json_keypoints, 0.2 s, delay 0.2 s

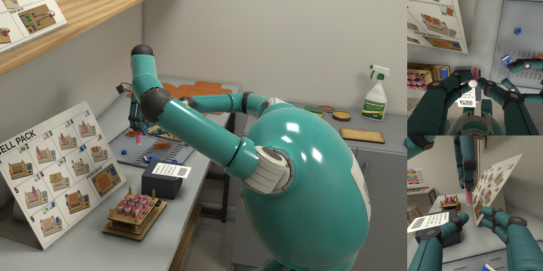R 499 -107 142, 30 95 -10, 95 -30 1, 22, tips 0 -20 145, 12 19 147, -12 19 146. L 507 -24 193, 1 8 -100, -8 -99 -8, 8, tips 0 12 145, 12 -13 146, -12 -13 146. Base. Camera 28 1426 858, 17 -90 -41, -98 -21 6
{"right": {"points": [462.6, -220.7, 153.3, 478.8, -100.5, 141.4, 518.9, -113.2, 141.9], "thumb": [0.0, -20.0, 145.2], "index": [11.5, 18.9, 147.0], "middle": [-11.5, 19.5, 146.3]}, "left": {"points": [506.8, -33.0, 312.3, 506.4, -37.8, 191.6, 508.6, -9.8, 193.7], "thumb": [0.0, 12.3, 144.8], "index": [11.5, -13.3, 146.1], "middle": [-11.5, -12.6, 146.2]}, "base": [0.0, 0.0, 0.000]}

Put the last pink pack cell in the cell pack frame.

{"right": {"points": [454.3, -277.7, 201.8, 465.7, -172.7, 141.1, 506.5, -185.5, 141.7], "thumb": [0.0, -20.1, 145.2], "index": [11.5, 19.0, 146.9], "middle": [-11.5, 19.6, 146.2]}, "left": {"points": [486.8, 68.8, 314.3, 486.4, 68.1, 193.9, 488.0, 87.9, 195.4], "thumb": [0.0, 2.5, 140.8], "index": [11.5, -5.6, 143.0], "middle": [-11.5, -4.2, 143.3]}, "base": [0.1, 0.2, 0.000]}
